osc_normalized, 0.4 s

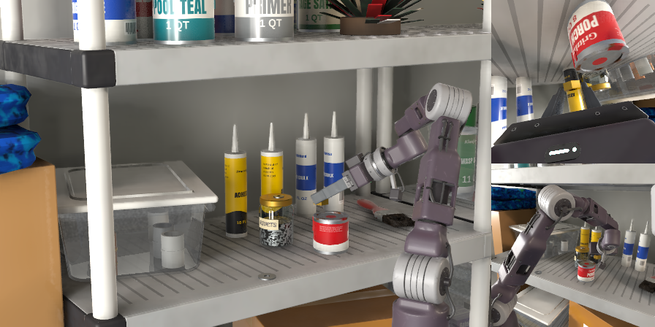R 592 4 109, 59 62 -52, -72 69 0, 39. Camera -1155 697 563, 94 -27 -20, -28 -96 -1

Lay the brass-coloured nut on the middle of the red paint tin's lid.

[-0.360, 0.013, -0.050, -0.006, -0.003, -0.007, 0.48]
